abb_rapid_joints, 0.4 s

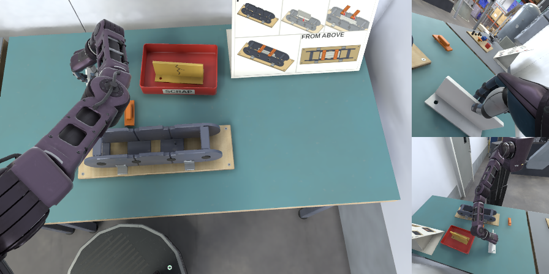R joints 31 47 -19 36 96 -73 -99, 459 -419 78, 4 6 -100, 55 83 8, 4, tips 13 29 105, 20 46 106, 5 46 106, -8 34 55, -18 33 49. Torso joints 860. Base. Camera -172 -326 1006, 25 -23 -94, -68 -73 -1
MoveAbsJ [31.0,46.5,-19.1,36.0,96.2,-73.3,-99.1], vmax, fine, tool0;
g_MoveTo 4.5;
Set_thumb [12.6,28.9,104.7];
Set_index [20.1,45.8,105.6];
Set_middle [5.2,46.1,105.5];
Set_ring [-8.2,33.5,54.9];
Set_little [-18.1,33.0,49.2];
Set_torso [860.2];
Set_base [0.0,0.0,0.0];

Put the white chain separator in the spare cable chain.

MoveAbsJ [19.4,53.2,-14.7,56.3,98.2,-66.8,-81.5], vmax, fine, tool0;
g_MoveTo 0.0;
Set_thumb [14.6,44.3,99.6];
Set_index [18.4,38.4,102.5];
Set_middle [5.0,39.0,101.5];
Set_ring [-8.2,33.5,51.4];
Set_little [-17.2,33.6,45.8];
Set_base [0.0,0.1,0.0];
